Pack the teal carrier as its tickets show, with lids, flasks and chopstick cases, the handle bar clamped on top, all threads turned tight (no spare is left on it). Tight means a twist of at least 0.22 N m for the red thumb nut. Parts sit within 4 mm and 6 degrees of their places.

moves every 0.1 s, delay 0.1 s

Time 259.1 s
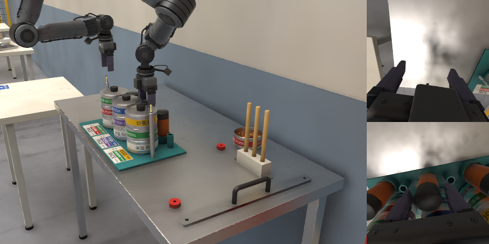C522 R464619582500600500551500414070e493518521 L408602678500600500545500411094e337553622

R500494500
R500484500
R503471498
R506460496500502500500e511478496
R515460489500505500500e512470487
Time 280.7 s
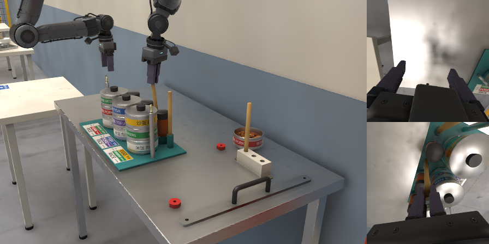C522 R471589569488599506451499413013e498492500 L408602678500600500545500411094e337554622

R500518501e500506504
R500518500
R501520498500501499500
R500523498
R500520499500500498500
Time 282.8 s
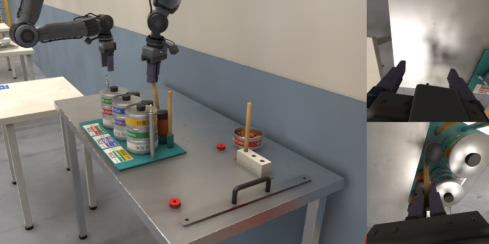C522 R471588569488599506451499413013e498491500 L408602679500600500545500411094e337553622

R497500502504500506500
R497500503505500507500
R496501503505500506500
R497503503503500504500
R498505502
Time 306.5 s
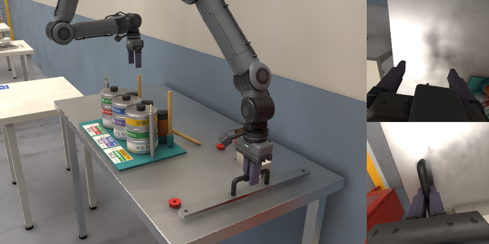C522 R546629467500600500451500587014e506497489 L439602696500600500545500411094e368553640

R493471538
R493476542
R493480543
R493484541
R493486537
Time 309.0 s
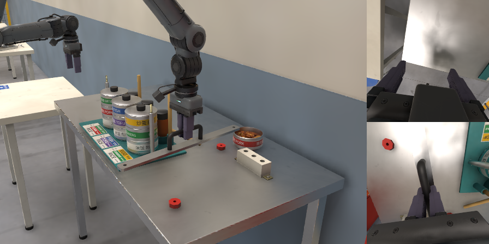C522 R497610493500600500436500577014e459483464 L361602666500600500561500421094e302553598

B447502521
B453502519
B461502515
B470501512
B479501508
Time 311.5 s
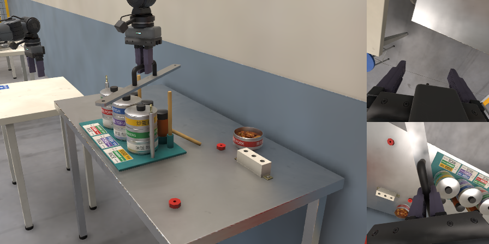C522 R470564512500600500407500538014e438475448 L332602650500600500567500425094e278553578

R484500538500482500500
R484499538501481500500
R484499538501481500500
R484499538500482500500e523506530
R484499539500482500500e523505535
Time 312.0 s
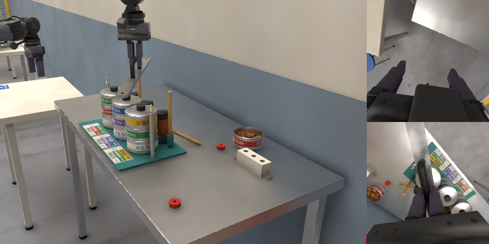C522 R460564533500600500400500502014e450479461 L332602650500600500567500425094e278553578

R485501539501482500500e522500538
R484505538500482500500e520499538
R484512538500482500500e520496545
R484521538500482500500e518493548
R486528534501483500500e513498545
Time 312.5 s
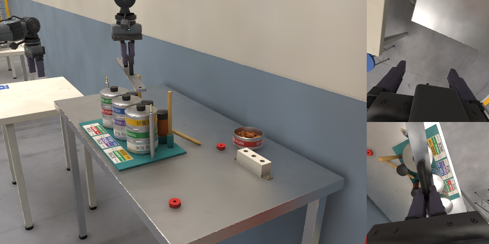C522 R451569554500600500406500467014e462480483 L332603650500600500567500425094e278553578

R488532528501486500500e508508538
R492528519500491500500e504513529
R495519511500495500500e502509516
R498509504
hold
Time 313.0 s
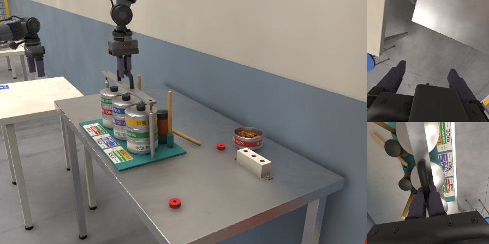C522 R446583566500600500414500449014e466483502 L332602650500600500567500425094e278553578

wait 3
R501499500
hold
R501498500
hold
hold
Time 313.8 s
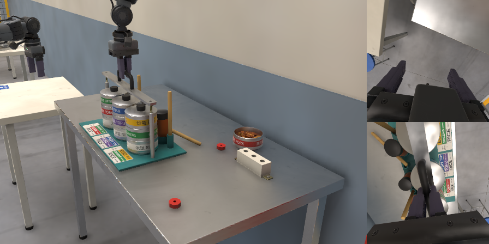C522 R447583566500600500414500449014e466483503 L332602650500600500567500425094e278553578

hold
R500501500
R500503500500499499500
R500504501
R500504501
R501504501
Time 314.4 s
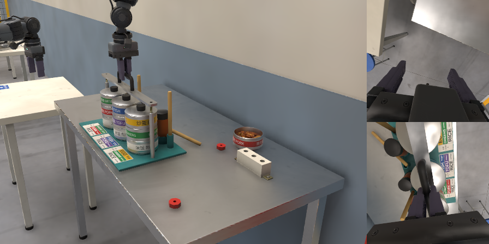C522 R447585566501600500414501449014e466484503 L332602650500600500567500425094e278553578

R501504500
R500504500
R500505500
R500505500
R500504500
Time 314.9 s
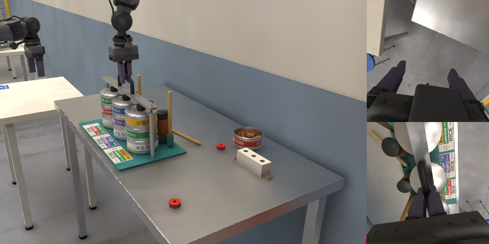C522 R447588566501600500414501449014e466485504 L332602650500600500567500425094e278553578

R500504500
R500504500
R500504500
R500505500
R501505500
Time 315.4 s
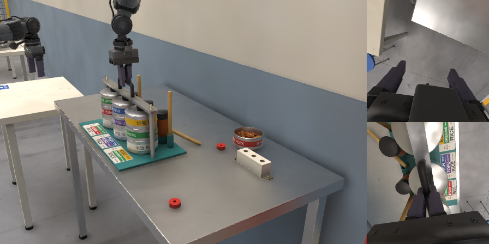C522 R447591566501600500414501449014e466487504 L332602650500600500567500425094e278553578

R500504500
hold
R500499500
hold
hold
hold
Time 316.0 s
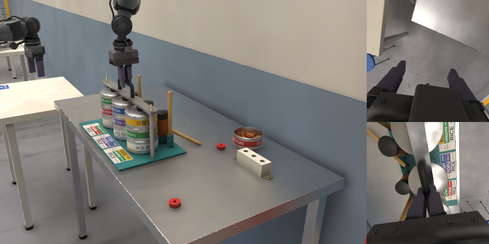C522 R447591566501600500414501449014e466487504 L332602650500600500567500425094e278553578

hold
hold
R501501500
R501503500500501500500
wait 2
R501502499
R501500499
R501498499
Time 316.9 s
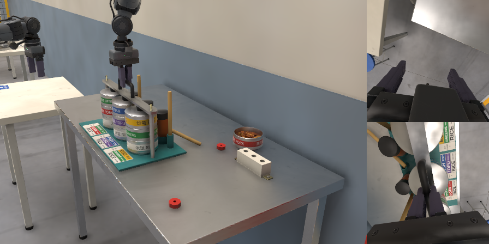C522 R447591566501600500414501449014e466487504 L332602650500600500567500425094e278553578

R500497500
hold
hold
hold
hold
R500498500499500499500
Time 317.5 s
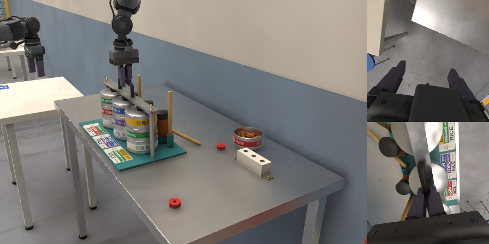C522 R447591566501600500414501449014e466487504 L332602650500600500567500425094e278553578

R500498500498501499500
R500500501
R501501500499500500500
R501502499
R501502499
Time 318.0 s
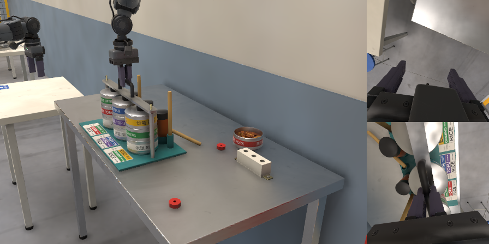C522 R447591566501600499414500449014e466488506 L332602650500600500567500425094e278553578

R500502500
hold
R500502500
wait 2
R500500500
R500497500
R500496500
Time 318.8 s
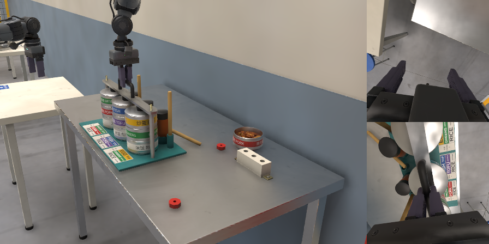C522 R447591566501600499414500449014e466488506 L332602650500600500567500425094e278553578

R501495501
hold
R500498500
hold
hold
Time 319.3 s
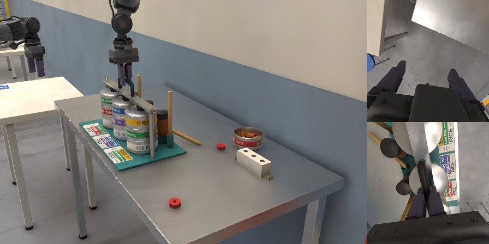C522 R447590566501600498414500449014e466487506 L332602650500600500567500425094e278553578

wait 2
R500499500501501501500
R500500500
R501501500
R501503500
R500504500
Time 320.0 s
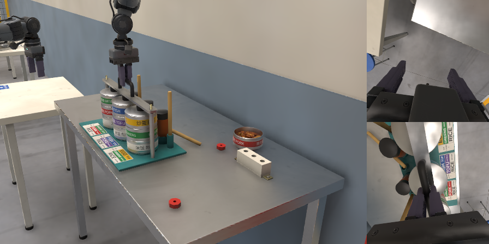C522 R447590566501600498414500450014e466487505 L332602650500600500567500425094e278553578

R500502500
R500502500
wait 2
R500500500
R500498500
R500496500
R501494501
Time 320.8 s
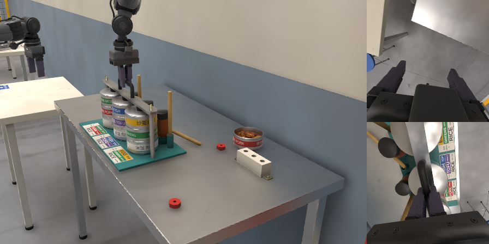C522 R447591566501600499414500450014e466488505 L332602650500600500567500425094e278553578

hold
hold
R500499500
hold
hold
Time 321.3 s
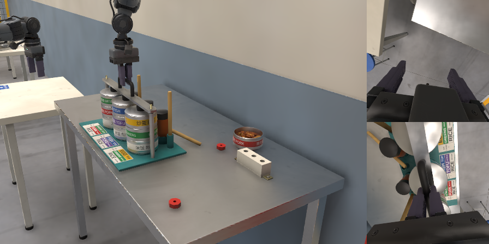C522 R447590566500600499414500450014e466487505 L332602650500600500567500425094e278553578

R501500500499500500500
R501501499
R500503499
R500504500
R500502500
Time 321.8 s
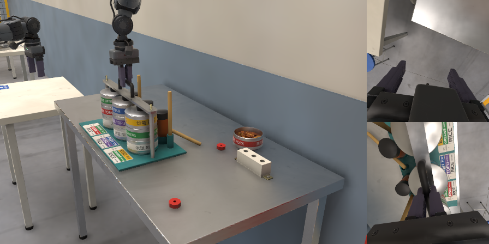C522 R447591566500600498414499450014e466488506 L332602650500600500567500425094e278553578

R500502500
hold
hold
R500499500
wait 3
R500500500500500500523
hold
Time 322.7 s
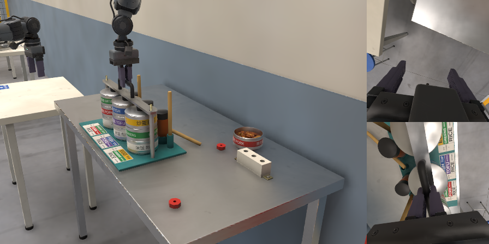C522 R447591566500600498414499450014e466488506 L332602650500600500567500425094e278553578

hold
hold
hold
hold
R500497500
R500488500
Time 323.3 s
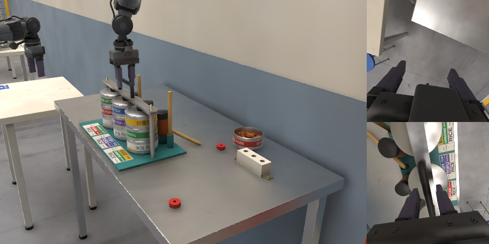C522 R447591566500600498414499450037e466488506 L332602650500600500567500425094e278553578

R501478497
R502467490
R503465479e498475477
R506478464e494477463
R507492453
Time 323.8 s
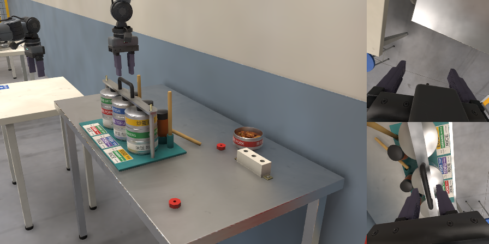C522 R448578561501600498414500450037e466480498 L332602650500600500567500425094e278553577

R506499449
R507503450
R508507450
R508509450
R507510450
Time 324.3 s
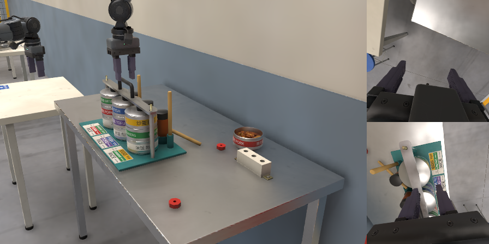C522 R452577534500600498414499450037e455478469 L332602650500600500567500425094e278553577

R508510450
R507510450
R507509451
R508509451
R508510451501500500500e462499473
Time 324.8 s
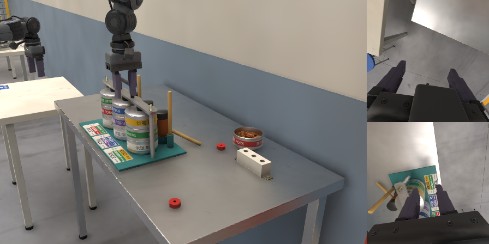C522 R456583503500600498414499450037e431478444 L332602650500600500567500425094e278553577

R507510450
R507510450
R508510451
R508510451
R507510450e481497491
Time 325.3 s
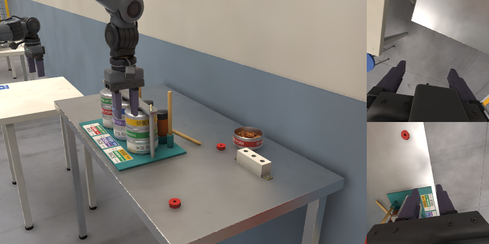C522 R460588478500600499414499449037e418476436 L332602650500600500567500425094e278553577

R507509451e485500493
R507509455e491500495
R506508461
R505505472
R503503483
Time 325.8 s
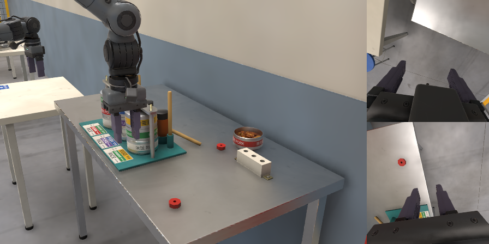C522 R464594453500600499414500449037e412475433 L332602650500600500567500425094e278553578

R501502493
hold
R500500500
hold
B501501501
B508504504
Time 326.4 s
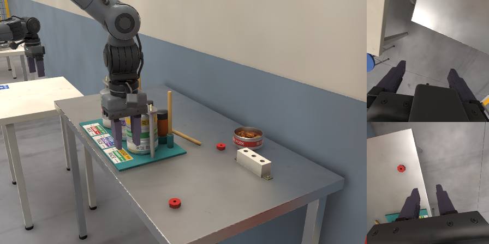C522 R465594448500600499414500449037e412475433 L332602650500600500567500425094e278553578

R500500501501500500500 B517508509
B527513514
B537518519
B544523522
B549526525
